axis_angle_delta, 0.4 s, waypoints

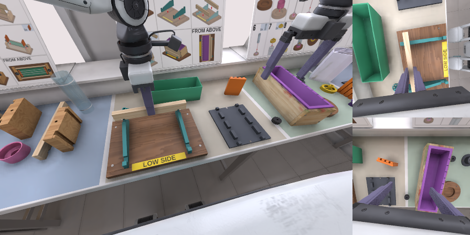R 448 -481 143, 0 0 -100, -13 -99 0, 128. L 439 2 86, 0 0 -100, -100 0 0, 15. Base. Head -13 50. Camera 145 -17 379, 63 -14 -77, -22 -97 0

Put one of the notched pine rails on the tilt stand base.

left position: -0.1 0.1 -0.7; rotation: 0.69 -0.14 0.71 0.7; gripper: 0.0
base: 0.0 0.0 0.0
head: 0.1 -0.1
